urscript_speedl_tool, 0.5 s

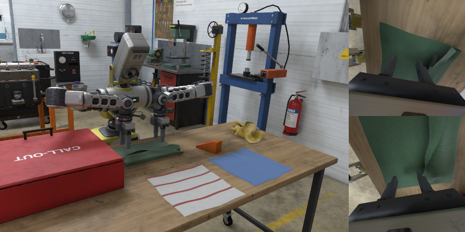R -207 525 1258, 0 100 1, 58 0 -82, 51. L -52 526 1366, 0 100 0, 58 0 -82, 50. Base. Camera 573, 1 28 96, 100 -5 0

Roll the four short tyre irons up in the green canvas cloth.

speedl(in_tool([0.000, 0.000, 0.002, 0.00, 0.00, 0.00]), a=5) # right
rq_move(138) # right
speedl(in_tool([0.000, 0.000, 0.002, 0.00, 0.00, 0.00]), a=5) # left
rq_move(139) # left
set_base([0.000, 0.000, 0.000])
